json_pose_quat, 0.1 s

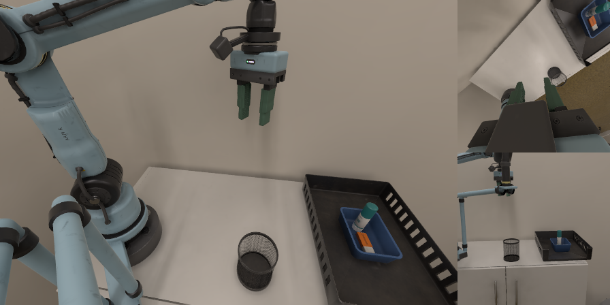R 316 -106 1110, -3 -5 -100, 26 -97 4, 42. Camera 52 -370 1282, 48 65 -59, 80 -60 0
{"arm": {"position": [0.316, -0.106, 1.110], "rotation": [0.021, 0.991, 0.129, -0.017], "gripper": 0.042}}

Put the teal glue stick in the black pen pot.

{"arm": {"position": [0.336, -0.129, 1.093], "rotation": [0.038, 0.977, 0.210, -0.025]}}
